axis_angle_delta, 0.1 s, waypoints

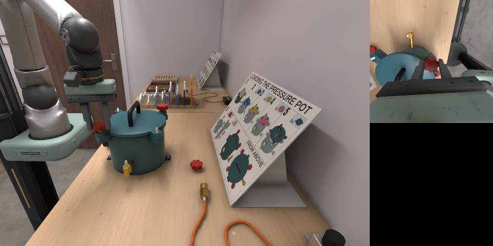R 380 -262 166, 0 0 -100, -99 -16 0, 36. Base. Camera 619 -741 396, 0 91 -42, 100 1 1

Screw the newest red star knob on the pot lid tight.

position: 0.0 0.0 0.0; rotation: -0.12 0.10 -0.99 0.8; gripper: 2.5
base: 0.0 0.0 0.0
